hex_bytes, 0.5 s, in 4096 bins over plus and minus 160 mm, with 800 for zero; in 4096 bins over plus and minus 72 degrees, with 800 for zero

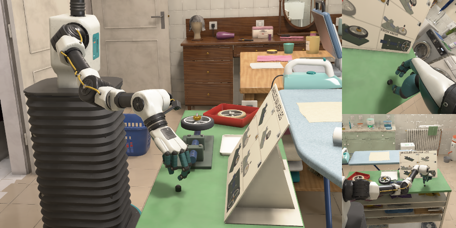R -6 528 1176, 0 100 0, 66 0 -75, 32, tips 15 23 124, 24 70 125, 6 70 125, -10 40 66, -21 39 59. Base. Camera 588, -1 29 96, 100 4 0

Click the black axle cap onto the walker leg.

8067F5827800800800AAF800800800800800800800800800800800800800800800800800800
